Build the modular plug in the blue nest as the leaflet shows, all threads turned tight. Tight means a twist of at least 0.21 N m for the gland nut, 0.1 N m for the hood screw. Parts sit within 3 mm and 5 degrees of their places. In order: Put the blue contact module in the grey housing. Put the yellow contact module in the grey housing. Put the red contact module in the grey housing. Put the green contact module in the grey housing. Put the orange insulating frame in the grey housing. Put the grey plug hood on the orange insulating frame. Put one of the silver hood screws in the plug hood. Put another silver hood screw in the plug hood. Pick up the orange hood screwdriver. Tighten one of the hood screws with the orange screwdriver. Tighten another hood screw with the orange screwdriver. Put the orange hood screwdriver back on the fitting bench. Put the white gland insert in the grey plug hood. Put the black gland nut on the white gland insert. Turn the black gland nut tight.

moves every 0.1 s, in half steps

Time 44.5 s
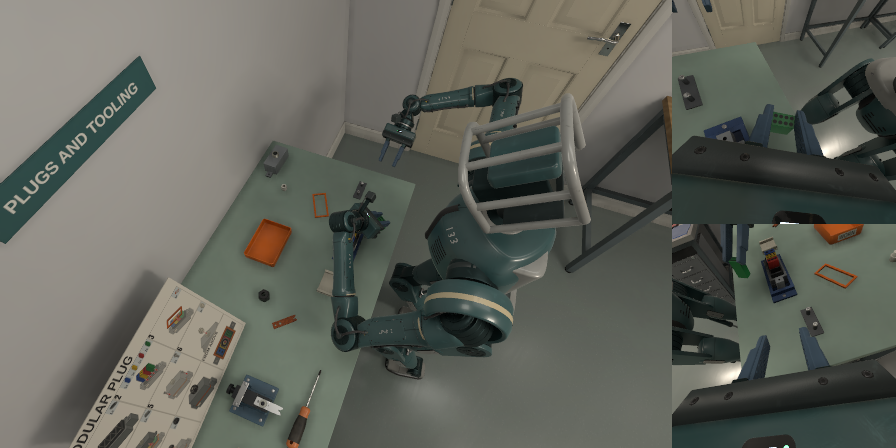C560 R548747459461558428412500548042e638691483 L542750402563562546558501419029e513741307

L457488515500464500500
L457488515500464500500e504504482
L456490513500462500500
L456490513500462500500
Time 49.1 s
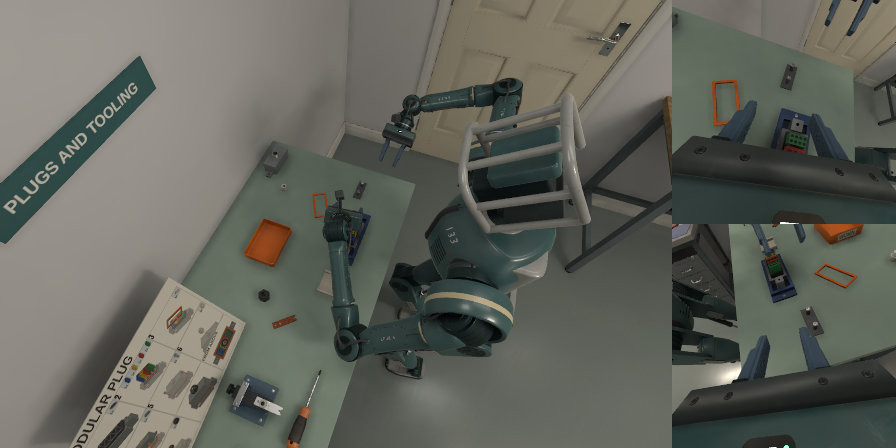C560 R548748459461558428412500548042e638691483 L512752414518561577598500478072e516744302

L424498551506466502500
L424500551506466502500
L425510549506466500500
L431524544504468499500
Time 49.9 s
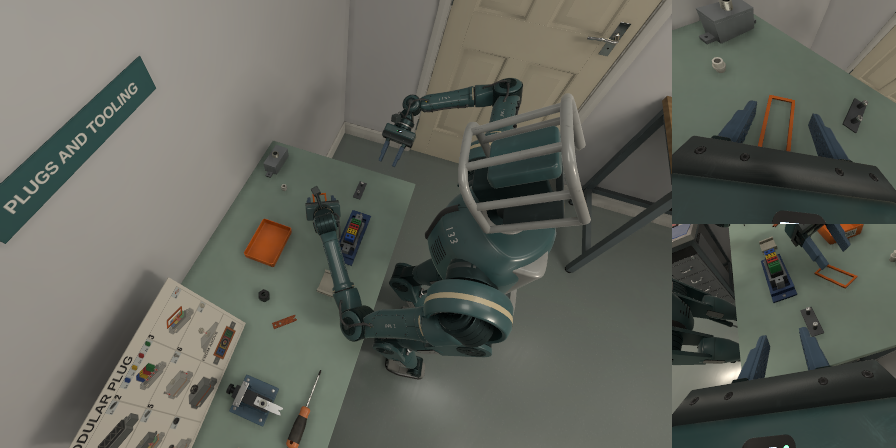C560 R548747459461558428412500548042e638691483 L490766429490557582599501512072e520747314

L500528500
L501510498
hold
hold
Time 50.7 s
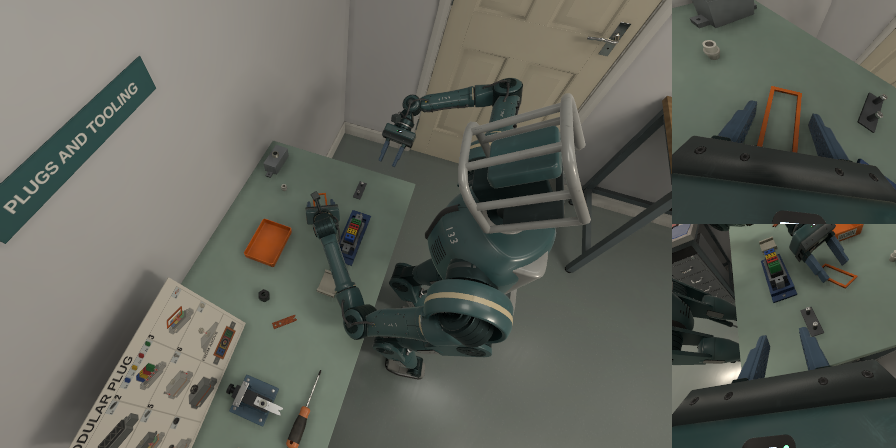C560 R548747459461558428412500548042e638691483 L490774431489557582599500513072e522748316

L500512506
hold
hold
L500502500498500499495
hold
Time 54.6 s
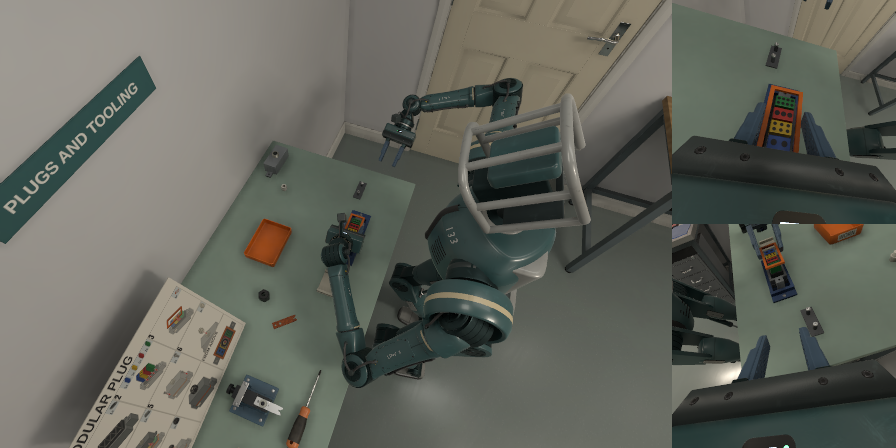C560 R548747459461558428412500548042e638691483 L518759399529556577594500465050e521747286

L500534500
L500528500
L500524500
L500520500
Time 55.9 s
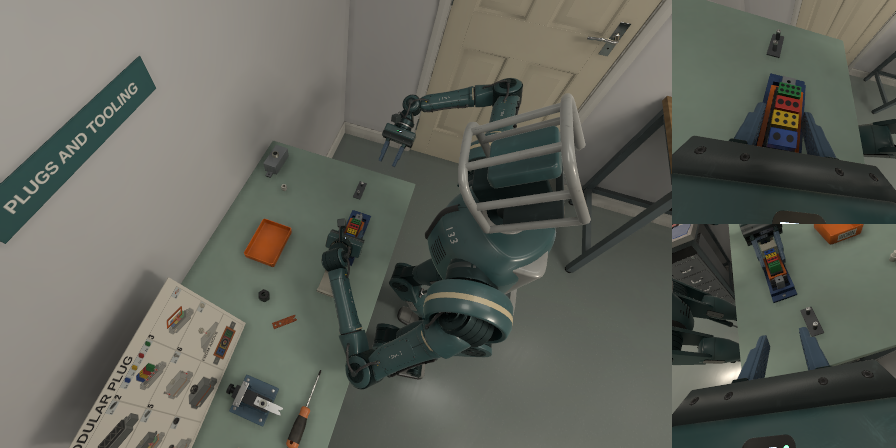C560 R548747459461558428412500548043e638691483 L518766399528557577594501465050e523749286

hold
hold
hold
R489496501500504500500 L498482499
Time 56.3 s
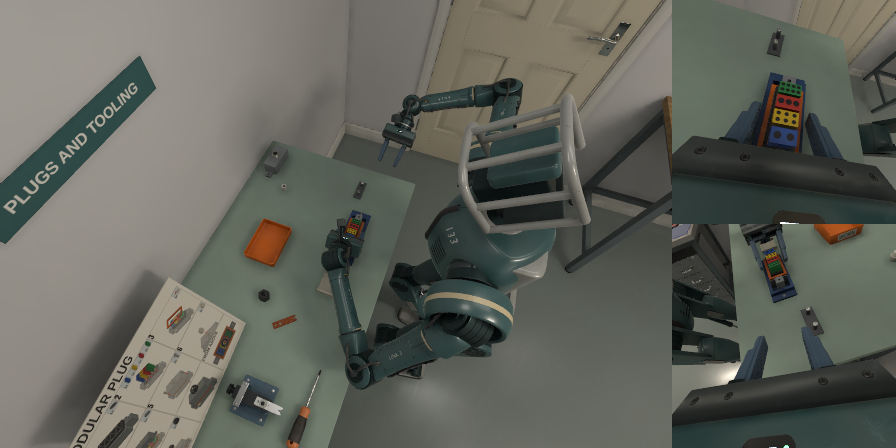C560 R547747459461558428412500548048e638691483 L518766398528557577594500465063e523749285

R472488503500512500500 L497454495
R447486508500520500500 L487440475500496500500
R425496511500528500500 L471450440500490500500
R410504512500534500500 L457464414500486500500
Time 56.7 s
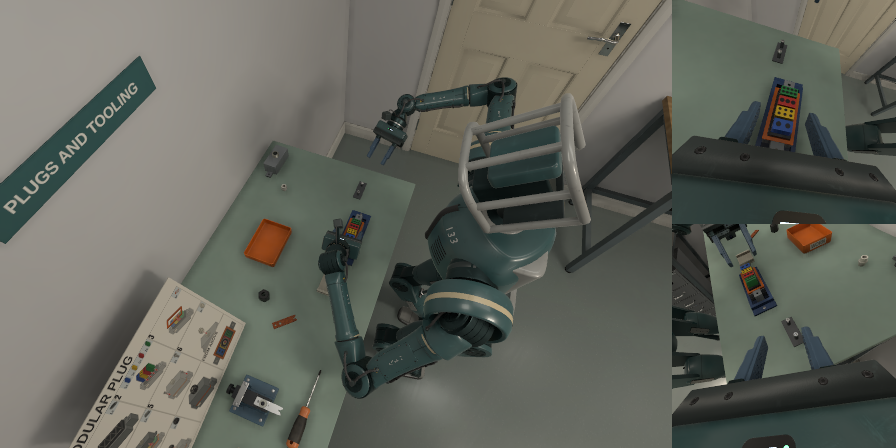C560 R537746461452558434419500559048e634692484 L515756392525557578595500469063e521745280

R407506514500538500500 L451472406501486498500
R408504516502538501500 L451474406501486498500e525470418
R408504516501538503500 L453474407500484500500e528468421
R408504516499538502500 L458476417500486500500
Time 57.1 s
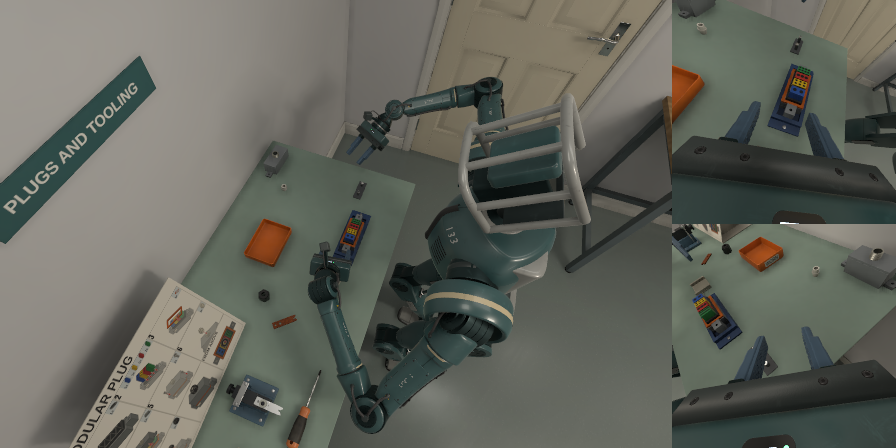C560 R515747464434557452441501581048e624694487 L503749369515557580598500481063e525738262

R408506516500538500500 L465482434500490500500
R408504518502536501500 L478488459500494500500
R410506519502536501500e433494505 L491496482
R414506518500536500500e428486501
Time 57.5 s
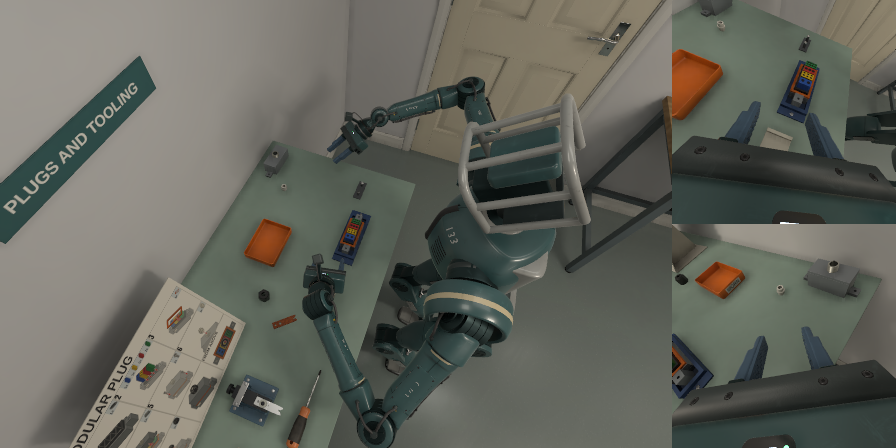C560 R495748468424558471465501594048e611695488 L499747362512557581599500485063e528733254

R421504516499534502500e427478499
R429504517502530501500e430476494
R434502516502528501500e435488491 Le501500498
R432502513499528502500e442514489 Le501500498
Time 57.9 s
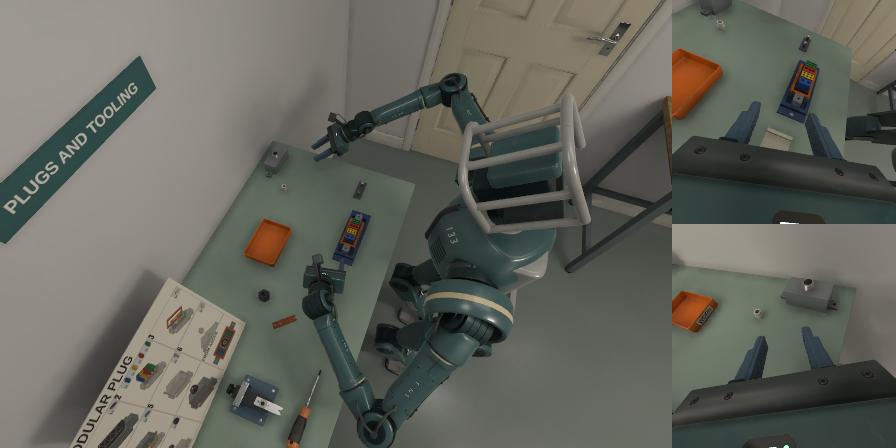C560 R480749471419557488486501599048e596691487 L499747362512557581599500485063e528733254

R430506515499530502500
R423506517500534500500
R416504519500536500500
R413502520500538500500e415526464
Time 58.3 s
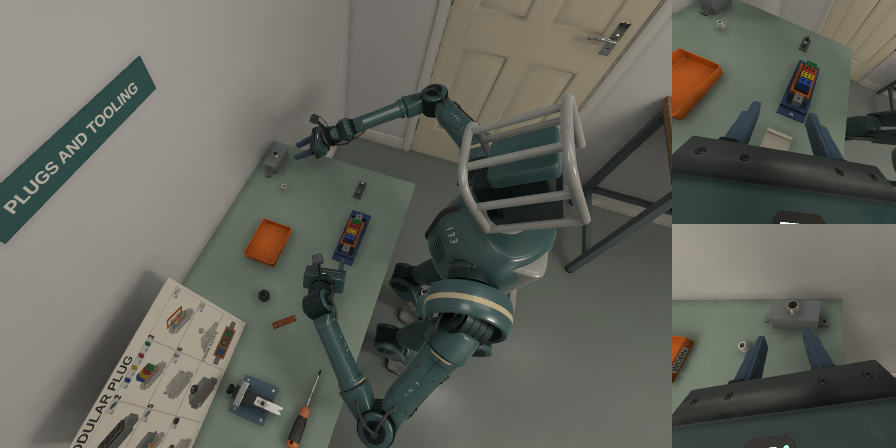C560 R463751474418557507510501599048e581698483 L499747362512557581599500485063e528733254

R413504520500538500500
R413502520501538503500
R425508517502534501500
R450516511500524500500
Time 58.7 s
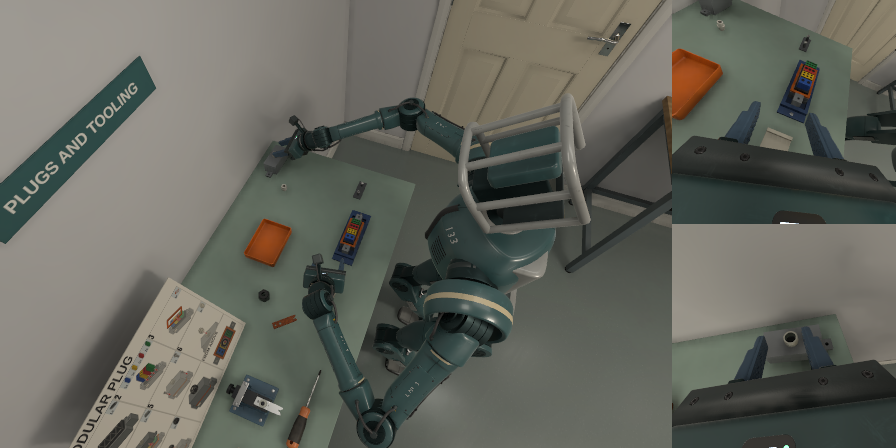C560 R446752478423557527534502594048e563703472 L499747362512557581599500485063e528733254

R475520506500514500500
R490514505
hold
hold
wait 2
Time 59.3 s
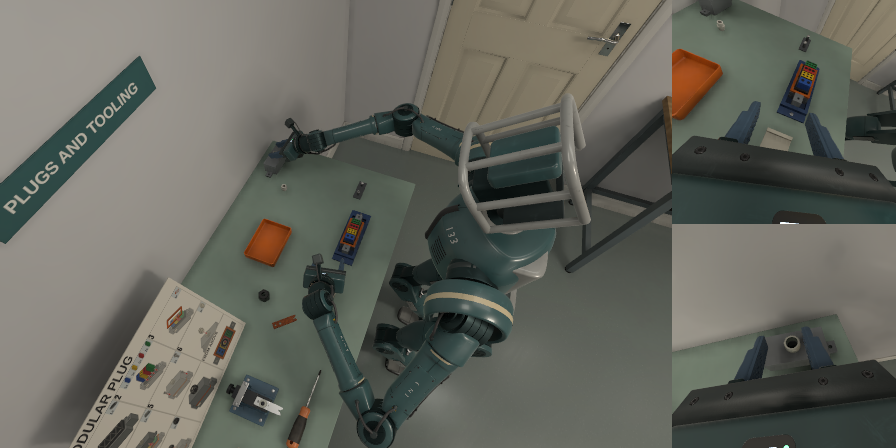C560 R444755478424557530538502592048e558705468 L499747362512557581599500485063e528733254

hold
L500502500
hold
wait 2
R498514506
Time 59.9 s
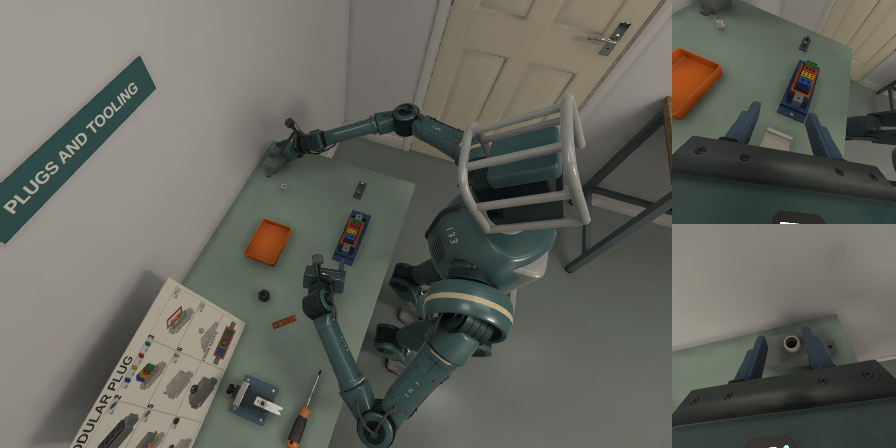C560 R444755479424557530538502592048e559705468 L499747362512557581599500485063e528733254

R494528511500502500500
R492534512
R492528510501502498500
R496516505
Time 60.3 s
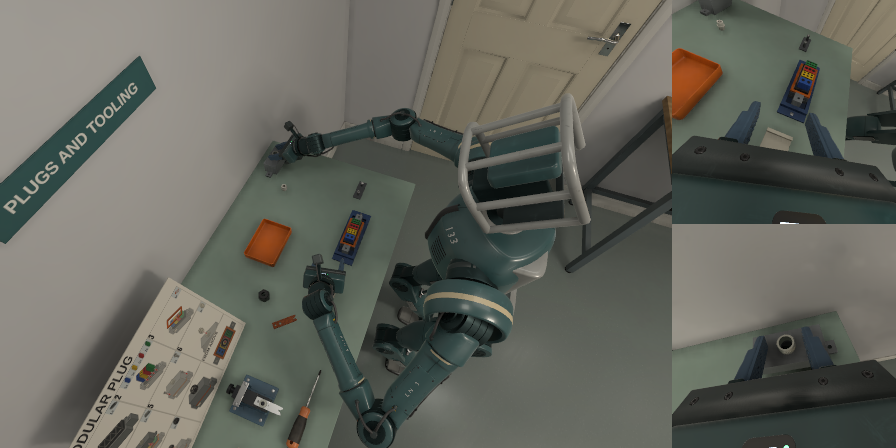C560 R443761481425558532540501592048e556708465 L499747362512557581599500485063e528733254

hold
hold
hold
R499500502500500500460
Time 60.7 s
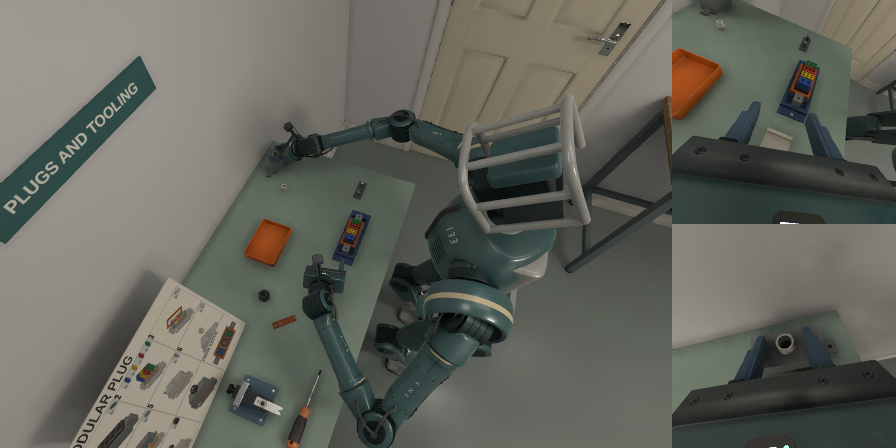C560 R443762481425558532540501592047e556709465 L499747362512557581599500485063e528733254

R499500502500500500460
R500500500500500500460
R501500498500500500466
hold
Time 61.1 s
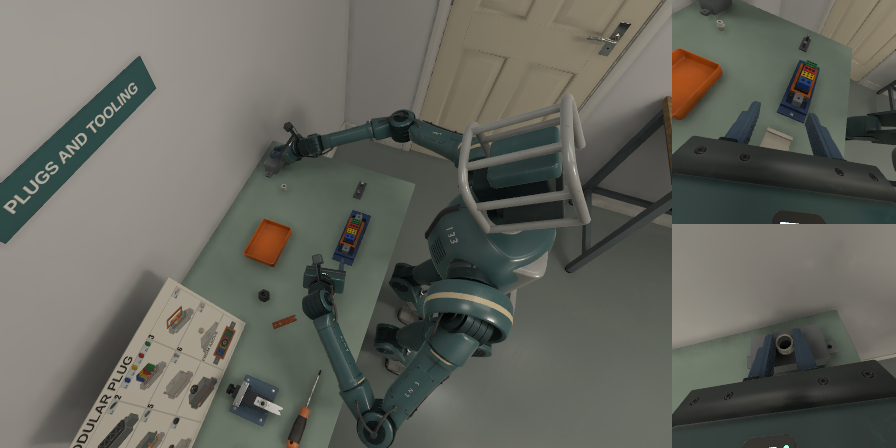C560 R443762481425558532540501592025e556709465 L499747362512557581599500485063e528733254

R500500500
R502484501
R503456497e508472515
R517442480e518464527
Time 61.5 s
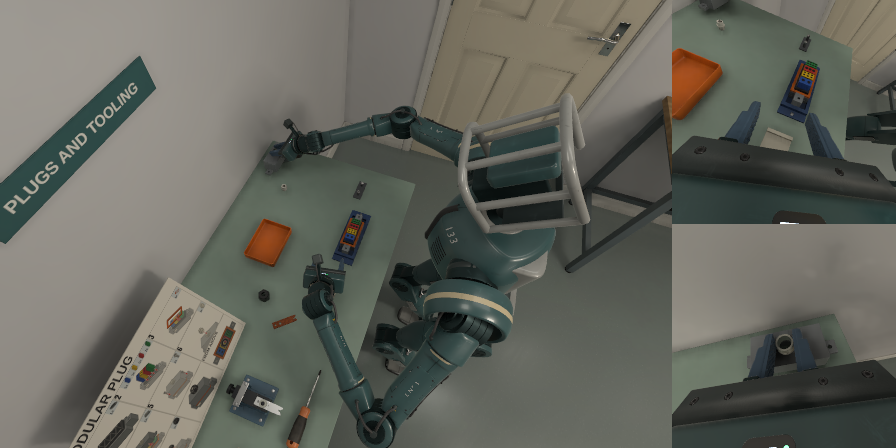C560 R443756480425558532540501592024e557706466 L499747362512557581599500485063e528733254

R544456449
R565474431
R570482422
R571486420
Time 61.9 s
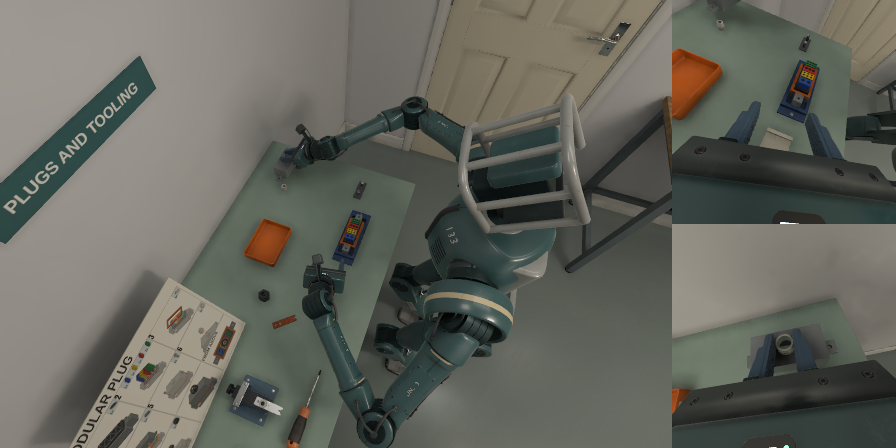C560 R457750466425558532540500592024e565703474 L499747362512557581599500485063e528733254

R571486420499498502500e529496520
R570486422e524494516
R570486422
R571488420
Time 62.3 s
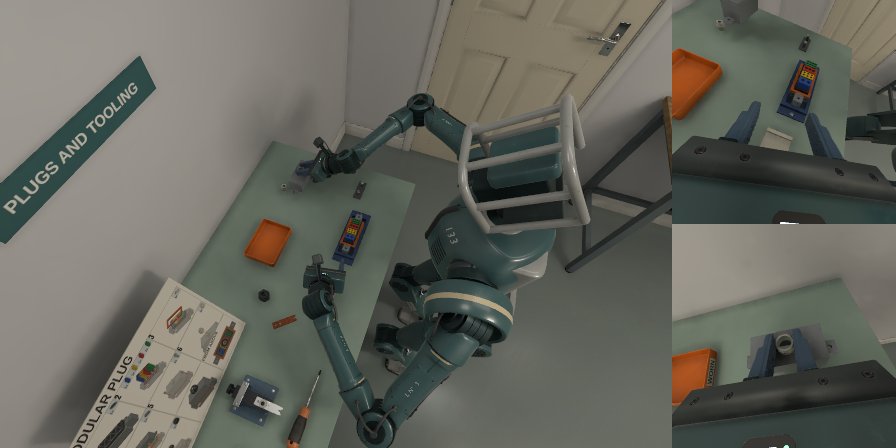C560 R472747449424557531539501592024e571703477 L499747362512557581599500485063e528733254

R571486420
R571486420500498500500e495500496
R571486418
R571486420
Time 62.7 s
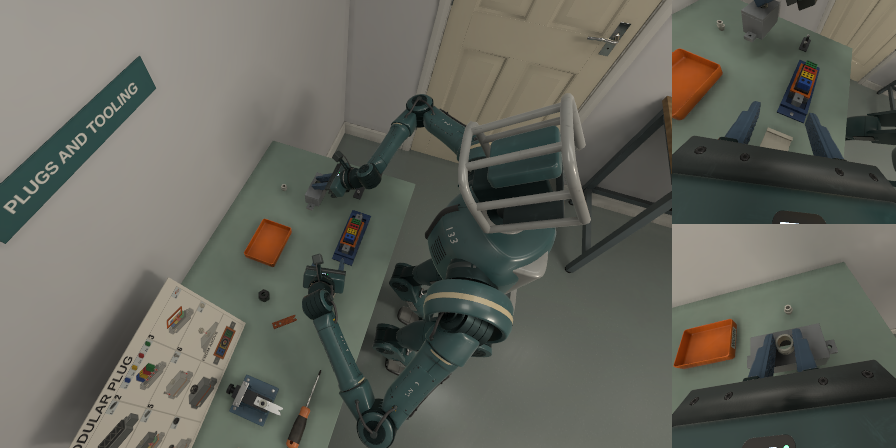C560 R485745434424558531538500593024e570704477 L499747362512557581599500485063e528733254

R571486420
R571486420500498500500e465508474
R571486420e454504466
R557494435e454498466
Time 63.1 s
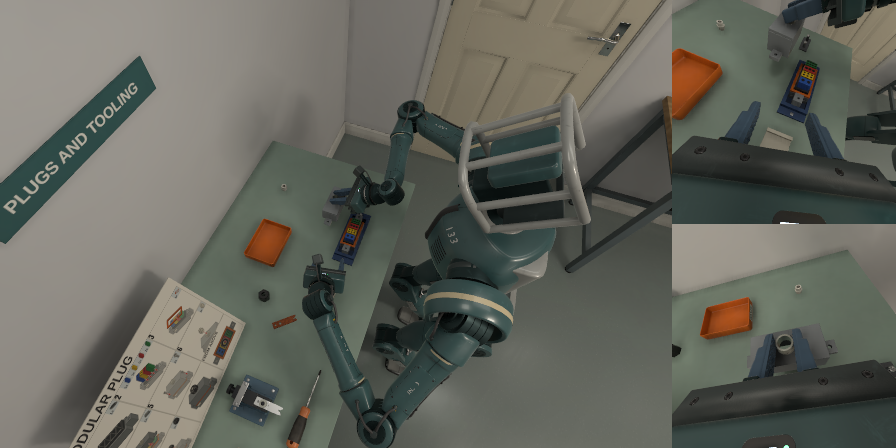C560 R502742415424558530537500593024e563706472 L499747362512557581599500485063e528733254

R537512458e461488470
R518518478e477488482
R507512492e490494492
Re498498499
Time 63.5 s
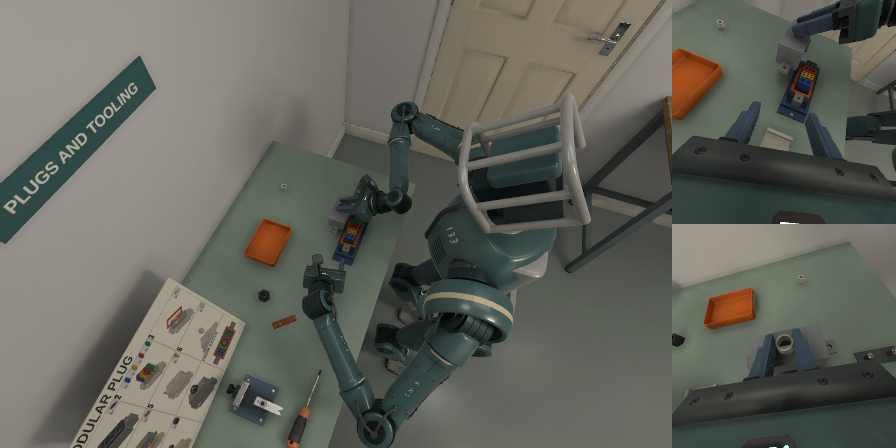C560 R505744411424558530537500593024e558704468 L499747362512557581599500485063e528733254

hold
hold
hold
R512498483e484494486
R526498466e464484467
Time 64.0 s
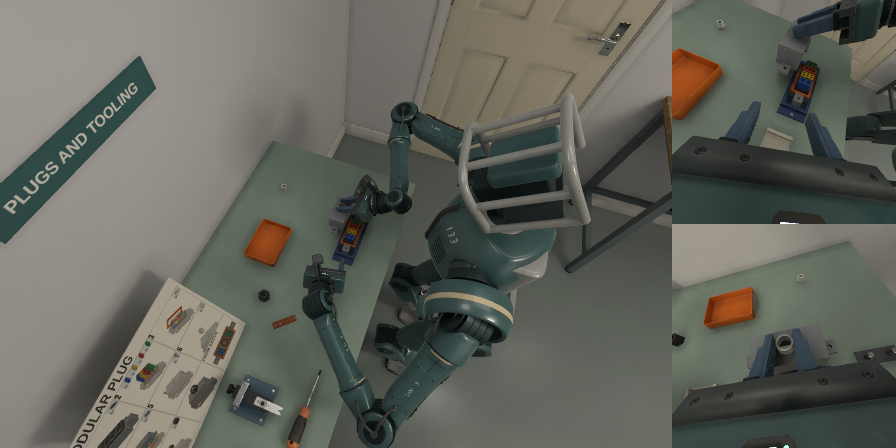C560 R506744410424558530537500593024e557703467 L499747362512557581599500485063e528733254

R537498453501500498500e450472454
R541502452e449474445
R534504461e458482448
R521508473e472490463
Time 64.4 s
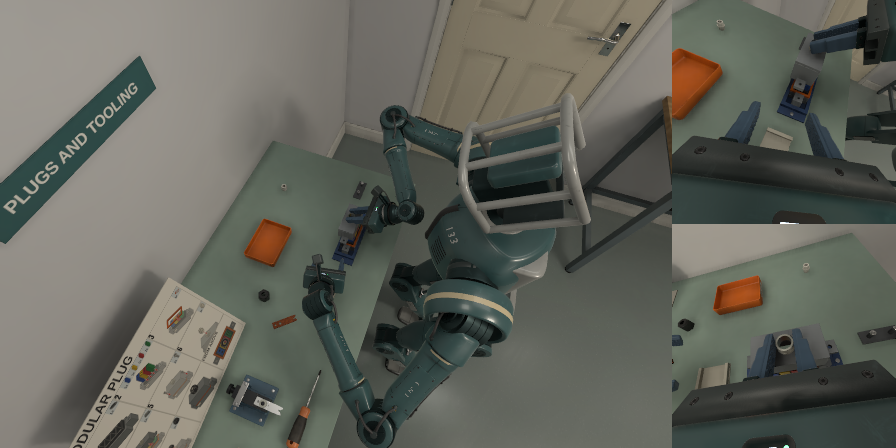C560 R514745400425558530537499593024e547698456 L499747362512557581599500485063e528733254

R510518489e483488475
R503526497e489488484
R500526500e492490487
R500520500e493490489
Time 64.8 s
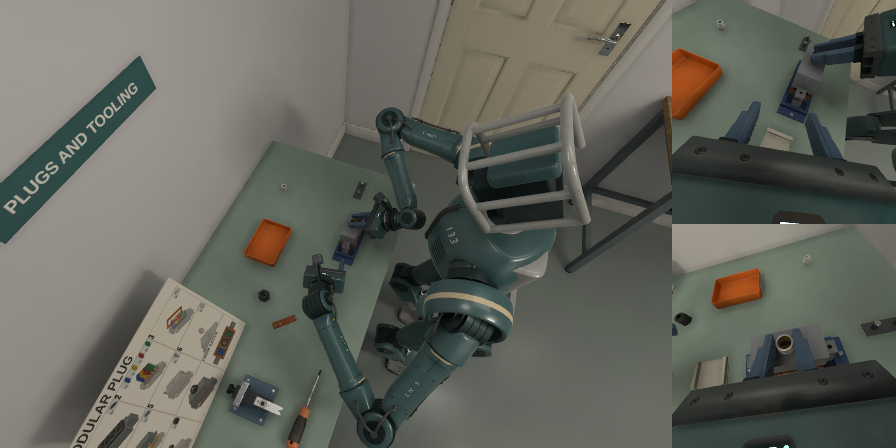C560 R515749398425558531537499593024e544696452 L499747362512557581599500485063e528733254

R500516500e494492492
R500512500e494490492
R499508502
hold
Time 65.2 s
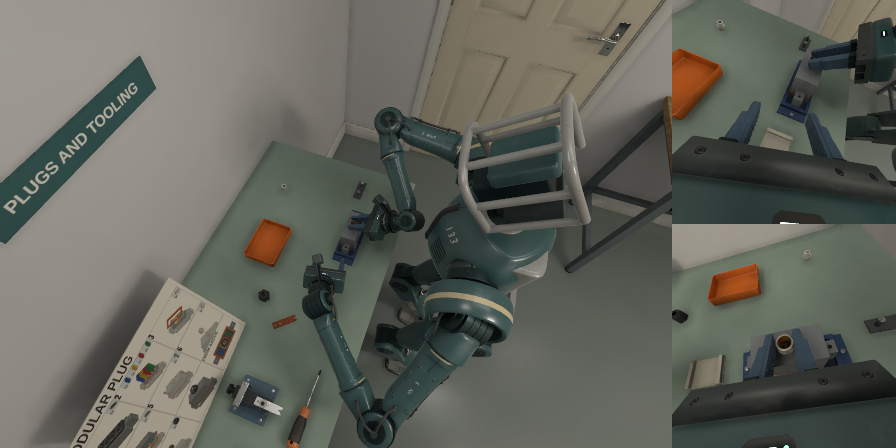C560 R515752398424558530537500593024e543694451 L499747362512557581599500485063e528733254

hold
R500502500503500499513
hold
hold
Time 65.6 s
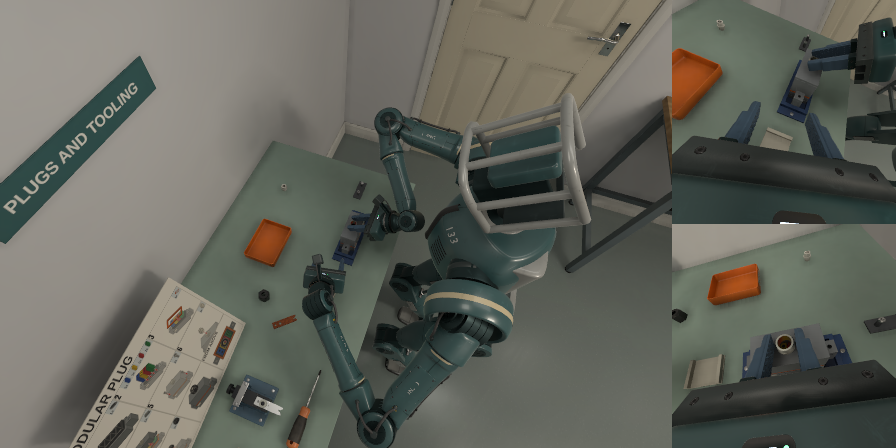C560 R515752398425558531537499593034e542695450 L499747362512557581599500485063e528733254

R500500500500500500500
R499484502e499480502
R500458506499502497500e505456510 Le500504500
R498454520494506492500e520454534
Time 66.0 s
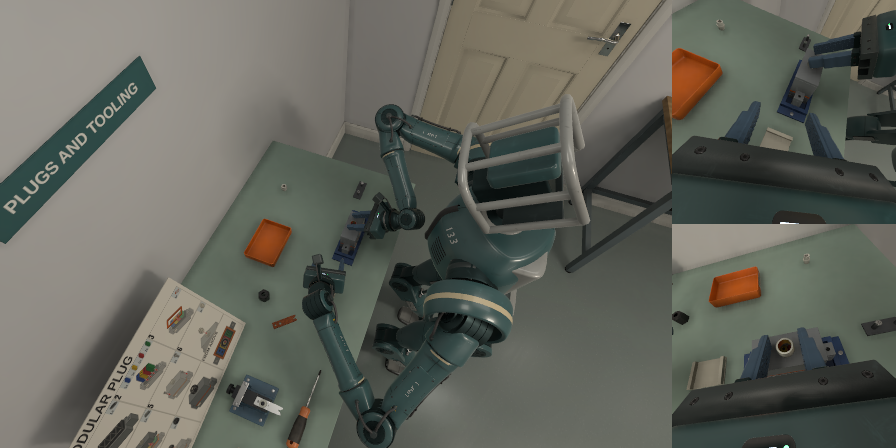C560 R515748399425559531537499593037e543690451 L499747362512557581599500485063e528733254

R496476543487510481500
R497498560481514475500
R500504565479516474500
R504506565482516473500
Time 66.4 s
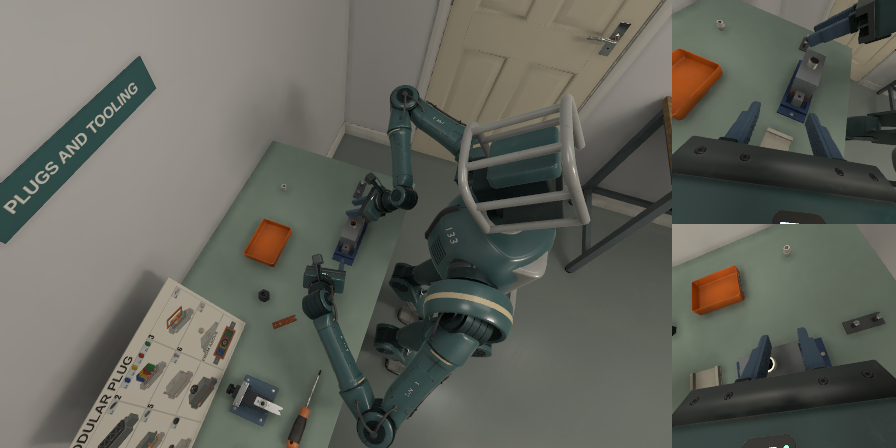C560 R514746410438573529546504589037e555686466 L499747362512557581599500485063e528733254

R508506566482514473500
R512506567482514473500e577490555
R513504568482516473500e575490548
R514504566482516473500e571496540
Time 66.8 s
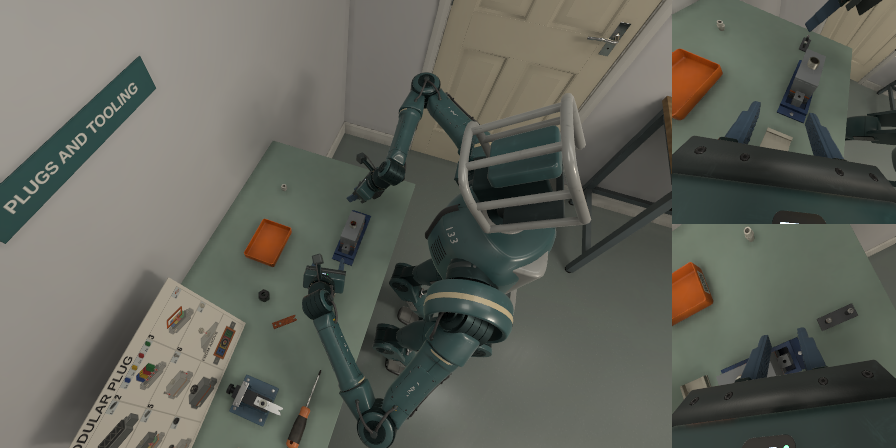C560 R517747424458588523556506583037e571684478 L499747362512557581599500485063e528733254

R514504566482516473500e565500532
R514504566481516475500e558500523
R516504566482516473500
R516502566482516473500
